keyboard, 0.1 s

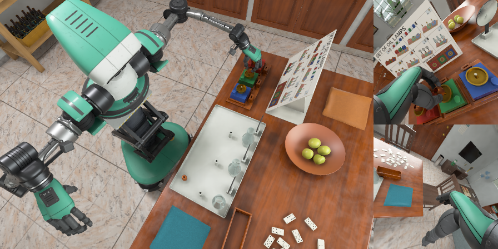R -378 657 97, -1 100 0, 53 0 -85, 96, tips 15 -12 123, 21 106 124, 4 106 125, -13 107 122, -28 104 102. L 247 964 837, -1 100 1, -90 -1 44, 18, tips 15 -29 125, 24 -61 125, 6 -63 125, -10 -43 56, -22 -42 51. Base. Camera 1092, -9 88 47, 99 10 0

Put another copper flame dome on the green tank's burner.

L> f3 x15
